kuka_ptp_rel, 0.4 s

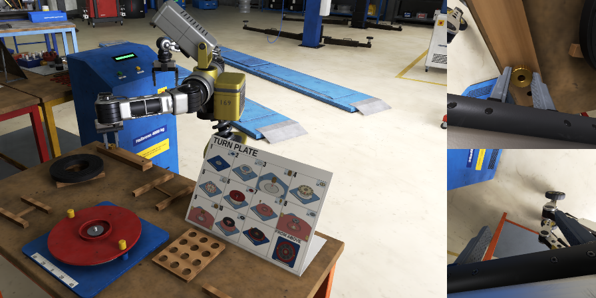R joints 92 77 -74 122 -80 105 -59, 341 -322 182, 1 0 -100, -97 -26 0, 104. L joints 91 44 -101 107 -93 79 8, 425 170 44, 0 0 -100, 82 57 0, 32. Torso joints 413. Base. Camera -359 1551 793, 18 -87 -45, -98 -21 1

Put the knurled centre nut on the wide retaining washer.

R: PTP_REL {A1 0.04, A2 -0.08, A3 0.01, A4 0.03, A5 0.02, A6 0.05, A7 0.12}
L: PTP_REL {A1 2.75, A2 7.38, A3 1.58, A4 3.35, A5 2.23, A6 3.21, A7 11.02}
L: GRIP(22.7)
